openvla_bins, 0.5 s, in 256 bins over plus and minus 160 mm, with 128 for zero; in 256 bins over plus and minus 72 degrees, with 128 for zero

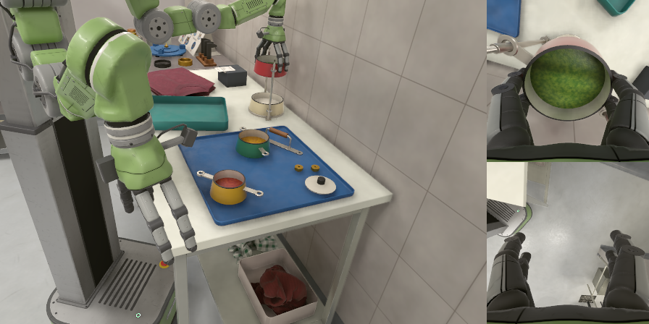R -134 95 533, 8 85 52, 60 37 -71, 126, tips 18 -74 147, 18 74 147, -18 74 147, -18 -74 147. L 112 -396 1381, -6 84 53, -64 -44 63, 117, tips 19 66 148, 18 -67 148, -18 -66 148, -18 66 148. Base. Camera 602, 6 -84 -53

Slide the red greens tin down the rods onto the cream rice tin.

128 128 128 128 128 128 255 128 128 128 128 128 128 128 128 128 128 128 128 124 187 165 128 128 128 207 128 128 128 129 128 128 129 128 128 128 128 128 128 128 128
